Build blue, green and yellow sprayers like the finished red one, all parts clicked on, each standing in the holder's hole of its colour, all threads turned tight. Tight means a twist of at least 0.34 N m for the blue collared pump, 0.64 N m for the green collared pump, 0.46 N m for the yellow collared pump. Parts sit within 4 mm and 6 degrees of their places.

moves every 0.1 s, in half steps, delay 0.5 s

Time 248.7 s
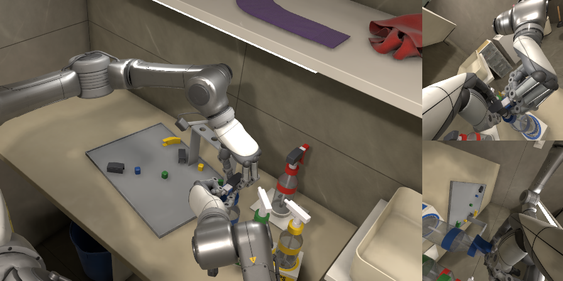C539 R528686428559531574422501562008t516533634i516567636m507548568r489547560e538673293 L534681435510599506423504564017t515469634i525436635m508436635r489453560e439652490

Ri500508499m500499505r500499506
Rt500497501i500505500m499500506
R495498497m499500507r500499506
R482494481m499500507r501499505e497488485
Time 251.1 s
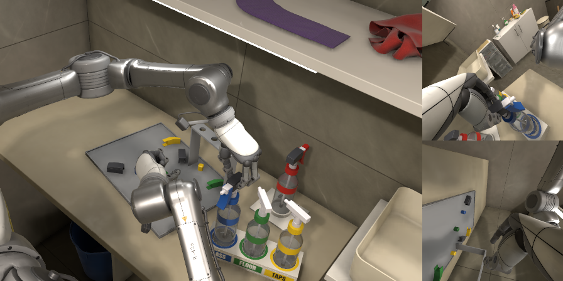C539 R492699462554546570426486566019t515526634i517575636m507547580r490543572e522712340 L535681435510599506423504564017t515469634i525436635m508436635r489453560e439651490

R451556579473514547500e436494582 Lt510468487
R450564558470516550500 Lt510468487
R451568534470516550500 Lt510468488i497515494
R461558509477514538500 Lt510469488
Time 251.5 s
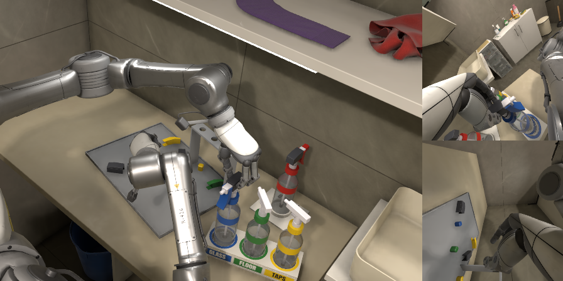C539 R483707484544567560435478573019t515526634i517575636m507547580r490543572e512714363 L534681435510599506423504564017t515469634i525436635m508436635r489453560e439651490

R473540494486510524500 Lt511468487
R488518489493504511500 Lt511468487
Lt511468487
R500498498 Lt511468487
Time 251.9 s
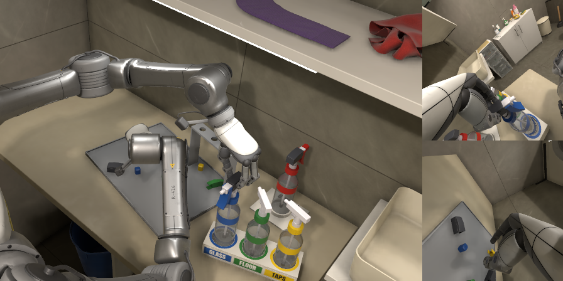C539 R472721498522589539451475584019t515526634i517575636m507547580r490543572e498713380 L534681435511599506423505564017t515469634i526436635m507436635r489453560e439651490

Lt511468487
Lt511468487
Lt511468487
Lt511468487
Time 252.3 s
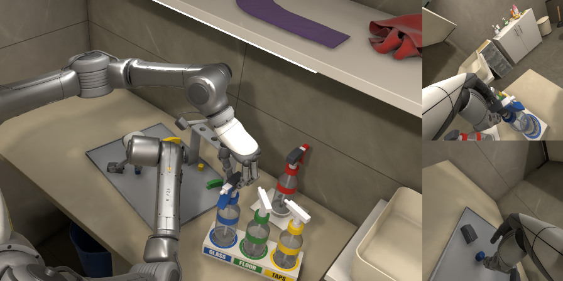C539 R467728497509595530460476588019t515526634i517575636m507547580r490543572e491716383 L534680435511599506423505564017t515469634i525436635m507436635r489453560e439651490

Lt511468487
R501498496 Lt512468487
Lt512468487
R501498496 Lt512468487
Lt512468487
Lt512468487
Lt512468487
R500506500 Lt512468488
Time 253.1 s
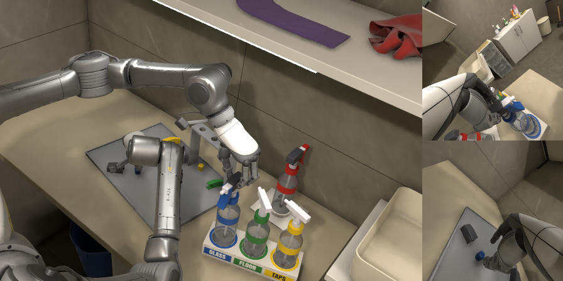C539 R467728497509595530460476588019t515526634i517575636m507547580r490543572e491716383 L534681435511599506423505564017t515469634i525436635m507436635r489453560e439651490

R499520504e506498499 Lt512468488
R499530506e517492498 Lt512468488
R503534505e517492496 Lt513468487
R503532503e507498496 Lt513468487
R500526502501500502500 Lt513468488
